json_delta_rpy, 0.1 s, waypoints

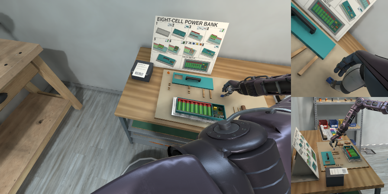R 256 -616 51, 0 0 -100, 77 -64 0, 17, tips 12 25 105, 20 54 106, 5 54 105, -8 34 55, -18 33 50. Base. Camera 112 -36 612, 49 -25 -84, -46 -89 0

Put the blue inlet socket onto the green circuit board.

{"arm": {"position": {"x": -0.8, "y": -0.8, "z": -15.2}, "thumb": {"thumb_x": 0.7, "thumb_y": 0.5, "thumb_z": -0.8}, "index": {"index_x": 0.0, "index_y": 0.9, "index_z": 0.1}, "middle": {"middle_x": 0.0, "middle_y": -0.2, "middle_z": -0.1}, "ring": {"ring_x": -0.2, "ring_y": 0.2, "ring_z": -1.5}, "little": {"little_x": 0.2, "little_y": 0.0, "little_z": 0.1}}, "base": {"forward": -0.1, "left": 0.0, "turn_left": 0.0}}
